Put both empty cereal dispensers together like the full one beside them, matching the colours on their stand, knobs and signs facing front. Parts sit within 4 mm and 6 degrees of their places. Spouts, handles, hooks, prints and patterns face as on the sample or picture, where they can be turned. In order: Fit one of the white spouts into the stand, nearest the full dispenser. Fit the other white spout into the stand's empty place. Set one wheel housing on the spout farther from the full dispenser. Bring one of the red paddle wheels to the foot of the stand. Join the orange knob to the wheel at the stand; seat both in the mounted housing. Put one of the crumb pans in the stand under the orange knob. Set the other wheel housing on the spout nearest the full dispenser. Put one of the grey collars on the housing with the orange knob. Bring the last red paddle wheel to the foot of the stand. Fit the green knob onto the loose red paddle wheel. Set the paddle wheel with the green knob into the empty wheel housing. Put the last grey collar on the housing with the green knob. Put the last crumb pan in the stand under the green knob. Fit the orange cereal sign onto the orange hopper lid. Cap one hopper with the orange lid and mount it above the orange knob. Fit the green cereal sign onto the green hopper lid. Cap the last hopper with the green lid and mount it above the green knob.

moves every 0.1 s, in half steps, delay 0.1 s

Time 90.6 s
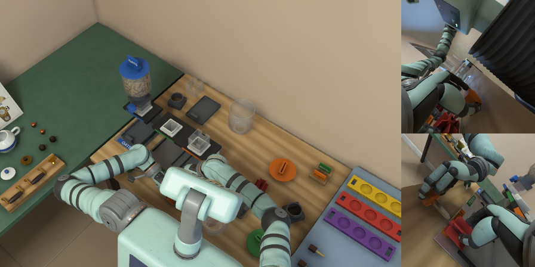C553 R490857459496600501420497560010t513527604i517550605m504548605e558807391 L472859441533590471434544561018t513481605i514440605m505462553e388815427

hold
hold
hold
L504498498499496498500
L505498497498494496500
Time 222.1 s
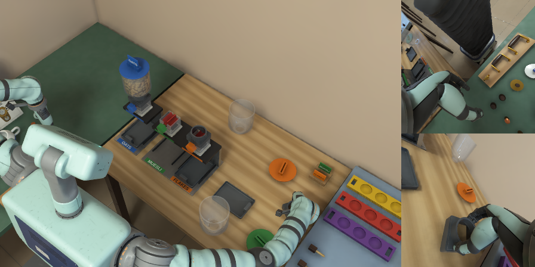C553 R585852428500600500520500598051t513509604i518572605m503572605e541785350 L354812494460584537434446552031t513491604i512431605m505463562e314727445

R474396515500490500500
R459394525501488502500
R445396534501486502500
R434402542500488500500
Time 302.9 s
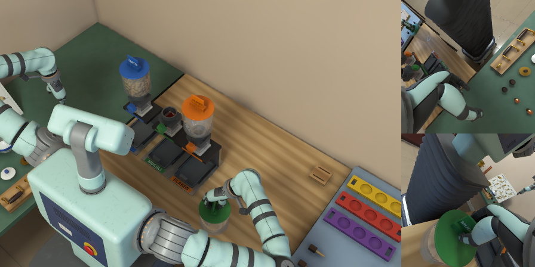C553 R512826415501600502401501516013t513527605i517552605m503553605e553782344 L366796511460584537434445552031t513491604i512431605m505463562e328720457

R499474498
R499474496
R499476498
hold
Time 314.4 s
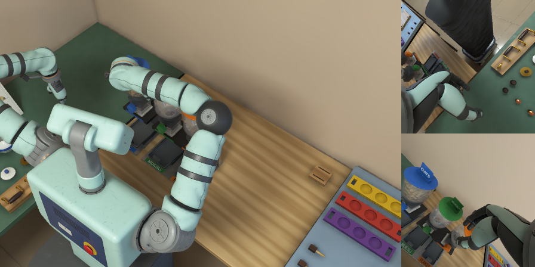C553 R463751475502600500563498577027t512520605i518558605m503559605e509706414 L370796509461585536433447553029t513490604i512433605m505463562e328721459

L580520462492500490500t500489500i501512500
L589528459490500489500t500490500i500506500
L591536458489500487500t500497500i500505500
L591542456488500485500t500496500i500503500
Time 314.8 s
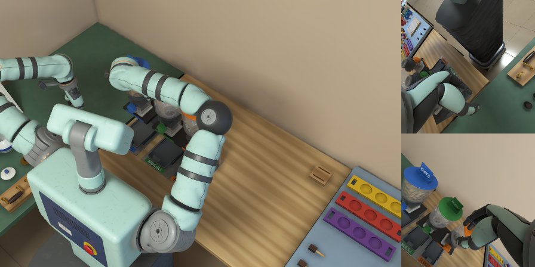C553 R463751475502600500563498577027t512520605i518558605m503559605e509706414 L389802501467590529430456556011t513477605i513444605m505463562e331729470

L589546457488500485500t500497499i501506499
L587550457489500487500t501486496i502515495m500500498
L588554459489500487500t500498499i500503499m500501500
L584558461489500487500t501492498i501507498m500500499
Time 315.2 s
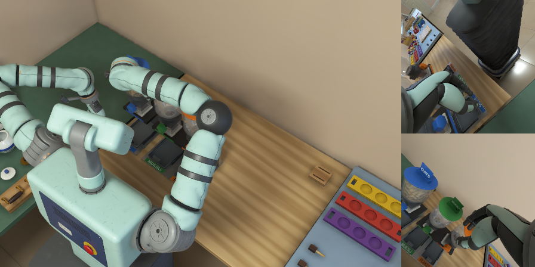C553 R463751475502600500563498577027t512520605i518558605m503559605e509706414 L409814492476595521426468559000t513469603i514455603m505463561e338745484

L582560461489500487500t499506502i498492503m500500501
L581564464488500485500i499493502e554582539
L579568466488500485500e555580532
L576570470489500487500
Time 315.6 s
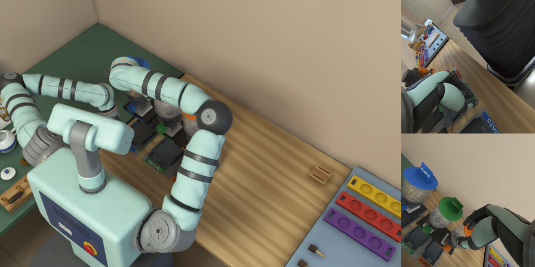C553 R463751475502600500563498577027t512520605i518558605m503559605e509706414 L427828484486598512424481562004t513473604i513449605m505463562e349764493

L572574471489500487500t500501500
L567576475491500486500
L561576481492500488500
L549568489494500489500
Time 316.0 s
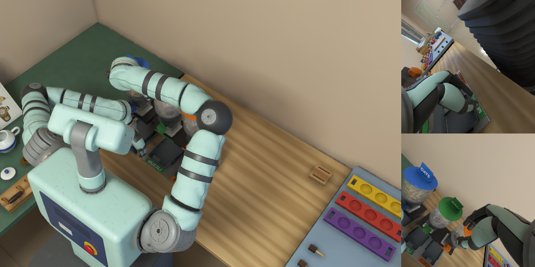C553 R463751475502600500563498577027t512520605i518558605m503559605e509706414 L443845478495600503422494563006t513474604i513448605m505463562e361782494

L537562498495500491500
L526548508
L515532514
L508514510
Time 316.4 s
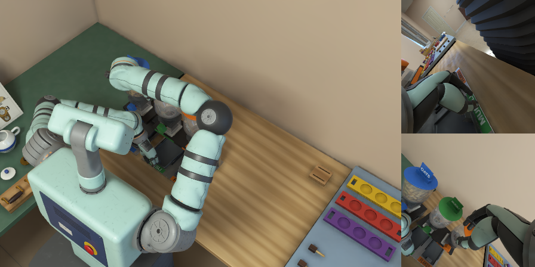C553 R463751475502600500563498577027t512520605i518558605m503559605e509706414 L451858479499600499422500563006t513474604i513448605m505463562e367791492

L503502503
hold
hold
hold
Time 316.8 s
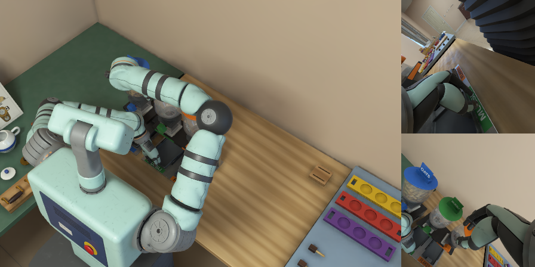C553 R463751475502600500563498577027t512520605i518558605m503559605e509706414 L452859480500600500422500563006t513474604i513448605m505463562e367792492

L504496505
L508496512
L510498509
L506498506
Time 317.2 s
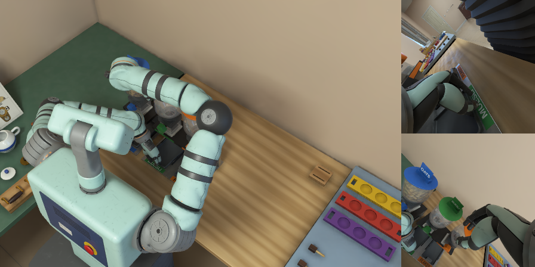C553 R463751475502600500563499577027t512520605i518558605m503559605e509706414 L453859482500600500422500563006t513474604i513448605m505463562e369792492

L504496505
L503496503
hold
hold
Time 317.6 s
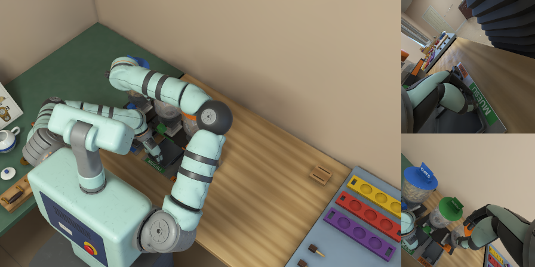C553 R463751475502600500563498577027t512520605i518558605m503559605e509706414 L454859483500600500422500563006t513474604i513448605m505463562e370792492

L494496489
L490494484
L492494488
hold
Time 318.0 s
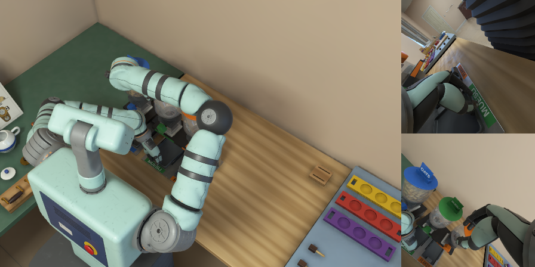C553 R463751475502600500563499577027t512520605i518558605m503559605e509706414 L453859481500600500422500563006t513474604i513448605m505463562e368791492

hold
hold
hold
L494486487t500503500i500497500
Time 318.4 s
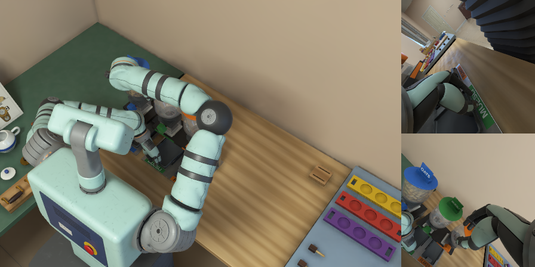C553 R463751475502600500563499577027t512520605i518558605m503559605e509706414 L452859481500600500422500563006t513474604i513448605m505463562e368791492

L481472477
L463456479t500508500i500492500
L445442483t500512500i499487500
L431426484t500513500i499487500
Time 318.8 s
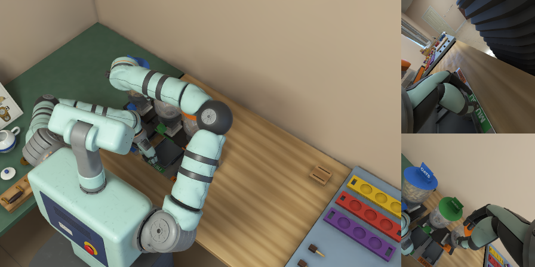C553 R463751475502600500563499577027t512520605i518558605m503559605e509706414 L445850477500600500422500563017t512481604i513440605m505463562e359784492

L424416482i500491500
L422420482
L426434483498500501500
L435452484
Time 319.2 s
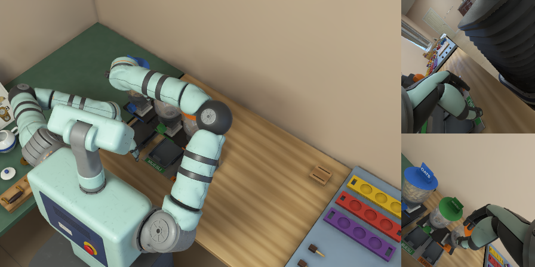C553 R463751475502600500563499577027t512520605i518558605m503559605e509706414 L428834474500600500422500563030t512490604i513431605m505463562e343766488

L447470487
L470484491
L490494495
L499498498500500500500
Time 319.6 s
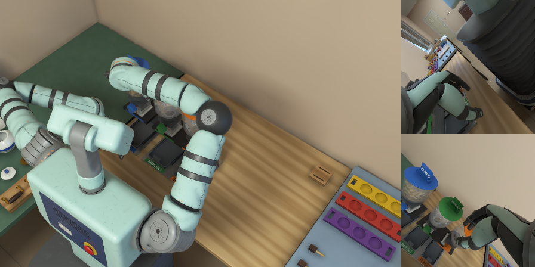C553 R463751475502600500563498577027t512520605i518558605m503559605e509706414 L420830472500600500422500563031t512490604i513431605m505463562e337758485

hold
hold
hold
hold
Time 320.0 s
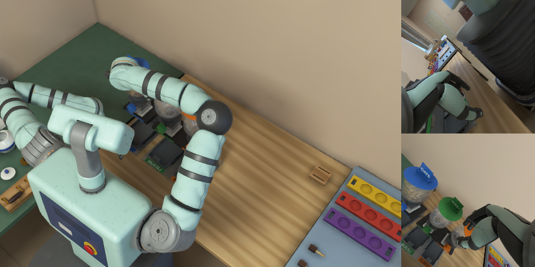C553 R463751475502600500563499577027t512520605i518558605m503559605e509706414 L420830472500600500422500563031t512490604i513431605m505463562e337758484

hold
hold
hold
hold
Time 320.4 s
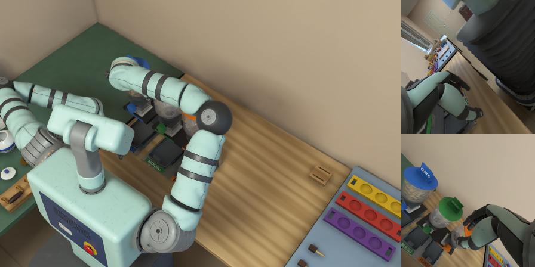C553 R463751475502600500563499577027t512520605i518558605m503559605e509706414 L420830472500600500422500563031t512490604i513431605m505463562e337758484

hold
hold
hold
hold
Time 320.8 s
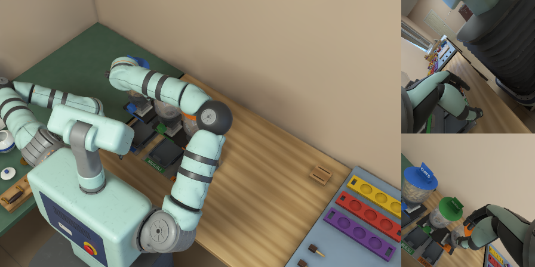C553 R463751475502600500563498577027t512520605i518558605m503559605e509706414 L420830472500600500422500563031t512490604i513431605m505463562e337758484

done
